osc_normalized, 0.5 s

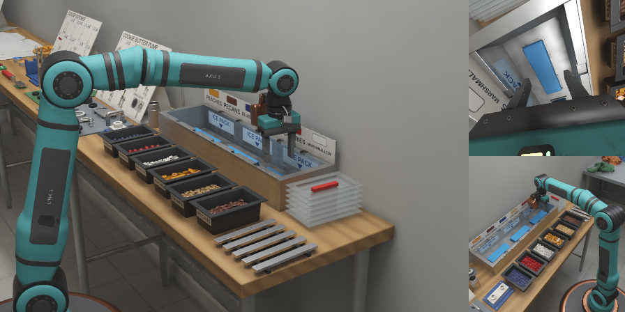R 552 473 109, 0 4 -100, -64 -77 -3, 65. Camera 1153 -1058 782, -40 83 -38, 90 43 -1

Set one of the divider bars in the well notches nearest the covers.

[0.221, -0.527, 0.090, 0.145, 0.047, -0.561, 0.51]
